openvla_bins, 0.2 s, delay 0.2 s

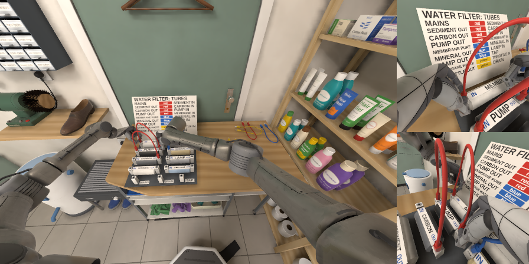R -231 91 792, -25 85 47, -59 -51 62, 2, tips 17 37 122, 19 61 123, 7 49 68, -11 47 60. L -368 51 835, 56 66 51, -13 67 -73, 2, tips 18 -37 121, 20 -61 123, 7 -48 68, -11 -47 60. Base. Head 3 43. Camera 1536, 0 -73 -68

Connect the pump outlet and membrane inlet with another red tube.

128 128 128 128 128 128 0 128 127 128 128 129 129 128 128 128 128 128 128 128 127 127 128 128 128 1 127 133 131 127 123 132 128 128 128 128 128 128 128 128 128 128 128
